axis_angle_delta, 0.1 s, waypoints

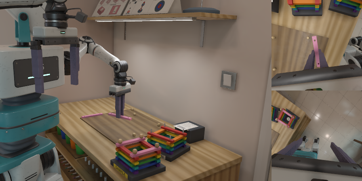R 356 -110 406, 0 0 -100, 0 -100 0, 128. L 214 458 127, 0 0 -100, -7 -100 0, 17. Base. Camera 925 -667 572, -47 85 -23, 87 49 3

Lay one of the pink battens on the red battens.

right position: 0.0 -0.1 0.0
left position: 7.0 -0.3 2.2; rotation: 0.00 0.01 1.00 18.2; gripper: 0.0
base: 0.0 0.0 0.0
